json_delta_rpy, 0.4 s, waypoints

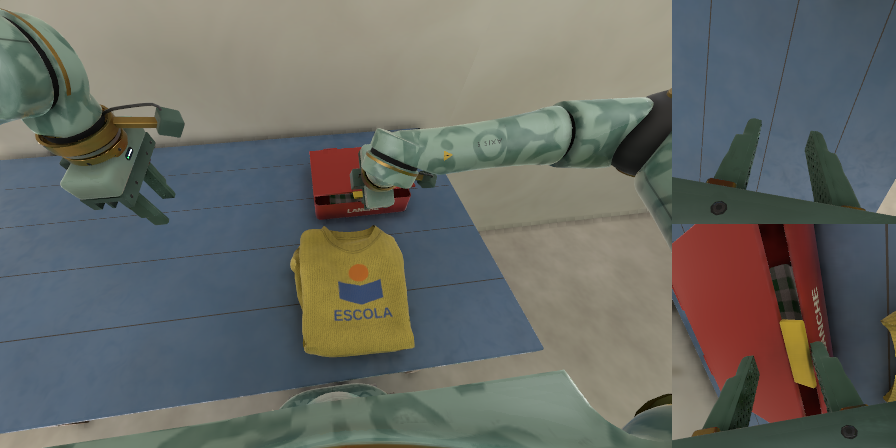R 535 -120 111, 54 1 -84, -84 0 -54, 46. L 442 235 212, 11 0 -99, -99 0 -11, 40. Base. Head -7 54. Camera 161 -9 509, 58 -7 -81, -12 -99 0

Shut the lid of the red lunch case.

{"right": {"position": {"x": -0.5, "y": 0.2, "z": -11.0}, "rotation": {"roll": 0.1, "pitch": 1.0, "yaw": 0.0}}, "left": {"position": {"x": 0.1, "y": 0.0, "z": -0.1}}, "base": {"forward": 0.0, "left": 0.1, "turn_left": 0.0}, "head": {"pan": 0.1, "tilt": -0.2}}
